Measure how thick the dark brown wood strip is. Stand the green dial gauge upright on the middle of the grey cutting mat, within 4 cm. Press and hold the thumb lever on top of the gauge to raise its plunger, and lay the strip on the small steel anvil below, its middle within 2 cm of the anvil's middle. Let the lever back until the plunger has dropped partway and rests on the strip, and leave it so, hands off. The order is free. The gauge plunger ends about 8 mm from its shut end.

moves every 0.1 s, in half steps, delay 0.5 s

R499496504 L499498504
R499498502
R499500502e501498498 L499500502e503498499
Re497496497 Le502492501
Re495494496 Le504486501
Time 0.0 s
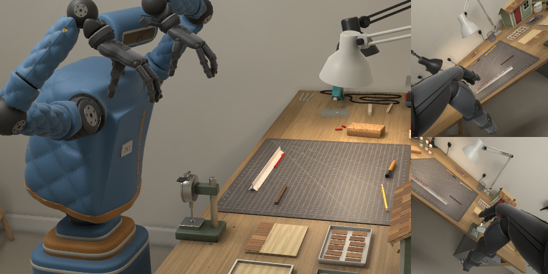C516 R451582647500600500595500469096t517487622i529606624m506607625r482607621e376589640 L483588730500600500405500531096t517513622i529394623m506393625r482393621e489553810

Re496492494 Le503484503
Re493492496 Le503480503
Re493492496 Le501478503
Re493490496 Le501476503
Re495492496 Le501478503
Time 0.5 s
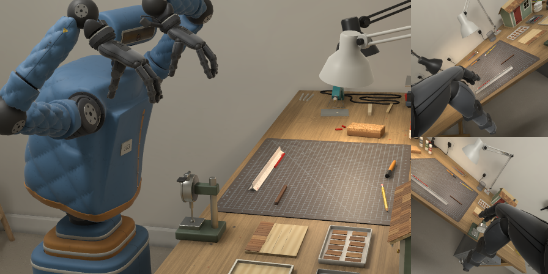C516 R452582647500600500595500469096t517487622i529606624m506607625r482607621e376589640 L484588730500600500405500531096t517513622i529394623m506393625r482393621e489552810

Re495492496 L499498504e499478502
Re494492498 Le499480502
R497496503e496492499 Le500482500
R497494503e498496499 Le501486498
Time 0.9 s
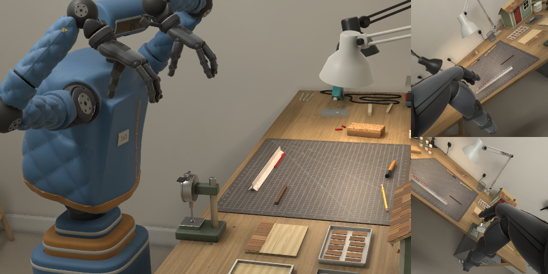C516 R451582647500600500595500469096t517487622i529606624m506607625r482607621e374587639 L483588730500600500405500531096t517513622i529394623m506393625r482393621e489547811

Re498496499 L497496503
L497496503
L499496502
hold
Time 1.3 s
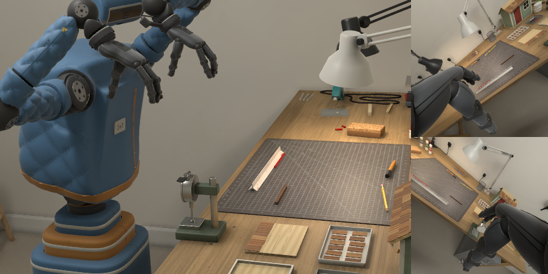C516 R451582647500600500595500469096t517487622i529606624m506607625r482607621e373585638 L484588730500600500405500531096t517513622i529394623m506393625r482393621e488541812

hold
hold
hold
Rm500499500
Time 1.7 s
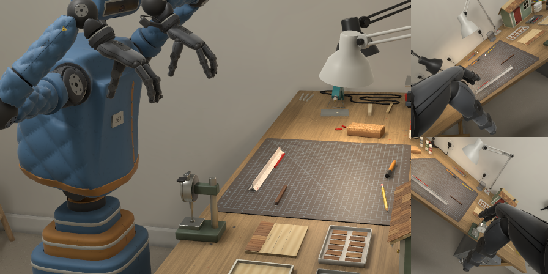C516 R451582647500600500595500469096t517487622i529606624m506607625r482607621e372585638 L483588730500600500405500531096t517513622i529394623m506393625r482393621e488539812

Rm500485500r501492501
Rm500453486r503463497
Ri500499500m500445466r505438472
Rm500457454r504446451
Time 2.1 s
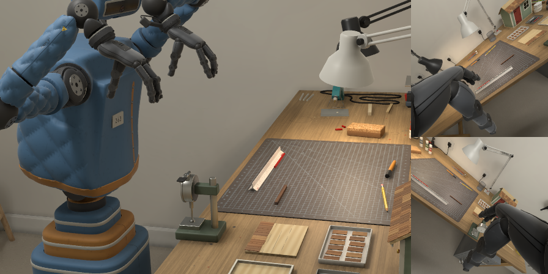C516 R451582647500600500595500469096t517487622i529606623m506607625r482607621e372585638 L483588730500600500405500531096t517513622i529394623m506393625r482393621e488539812

Rm500481464r502471455
Rr500493475
hold
Rr500500494
R499510502496500494500t500505502i499490502r500501495
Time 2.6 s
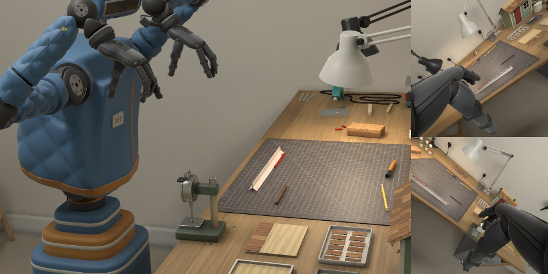C516 R451582647500600500595500469081t517487622i529606624m506563611r485568617e372585638 L483588730500600500405500531096t517513622i529394623m506393625r482393621e488539812

R503534499491500484500t500511502i498484502
R509558492487502475500i499485501
R517574487485506470500t500511501i499489500e534656518
R525580483484514472500t500511500i499490500e514638534
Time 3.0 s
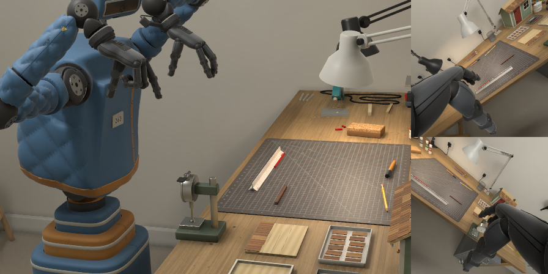C516 R451582647500600500595500469071t517487622i529605624m506544576r487539571e372585638 L483588730500600500405500531096t517513622i529394623m506393625r482393621e488539812

R532578475486520474500t500510500i499489500e496614543
R540566469490526480500t500509500i499489500e494580536
R546552463496534488500t500510500i500494500
R551534462500536494500t500509500i500495500
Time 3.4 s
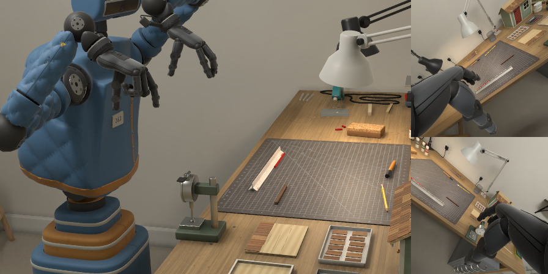C516 R452588646508600495595491469058t517494624i528593625m506544575r487540567e377603637 L483588730500600500405500531096t517513622i529394623m506393625r482393621e488539812

R552520465504536499500t500508500e525460477 L499498504
R549506466507536504500t500497499i500497499e544448470
R545498467510534508500t500505499i499490498m500500498r500500499e554442470
R541492467512532508500t500503500i500499500m500500499r500500501e563452477
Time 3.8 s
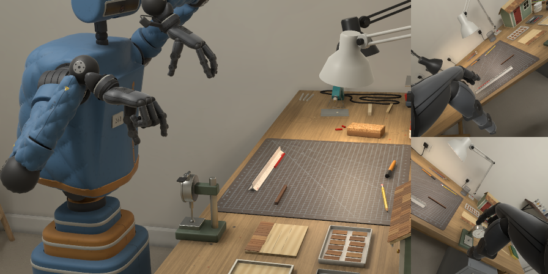C516 R461607639528594482584467458037t517508624i526578625m506544575r487540567e378629645 L483588730500600500405500531096t517513622i529394623m506393625r482393621e488539812

R538490468512532508500t500505500r500500501
R540488469510532508500t500505500i500499500r500499500e585482499
R542490470511532510500t500501500i500502500m500500501r500500499e591486505
R541490472511532510500
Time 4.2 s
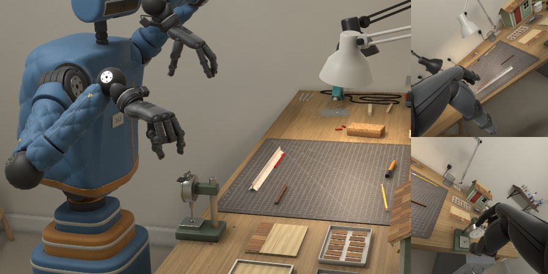C516 R472613631523595477570468436026t517516624i526573625m506544575r487540567e384623642 L483588730500600500405500531096t517513622i529394623m506393625r482393621e488539812

R541492474509534510500
R538492475509534510500r500500501e575468515
R535492478507534511500e553440505
R530492480503534509500e540424501
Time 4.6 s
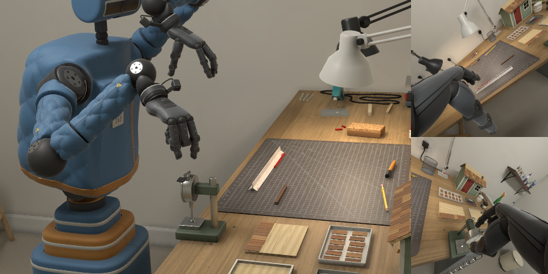C516 R481612623511598482553479418021t517520624i526570625m506544574r487540567e400615639 L484588730500600500405500531096t517513622i529394623m506393625r482393621e488539812

R525496481501536511500e540420505
R520498484501536511500e542426512
R516498489498534512500e542432520
R513498494494534513500e550436527
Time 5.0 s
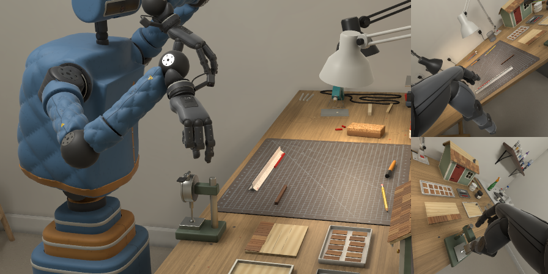C516 R490612617499600490531491405021t517520624i526572625m506544575r487540566e419611641 L484588730500600500405500531096t517513622i529394623m506393625r482393621e488539812

R508498496492534512500e552446532
R503502499491534514500e552456539
R497502501489532515500e553458543
R494504506485530514500e549464544
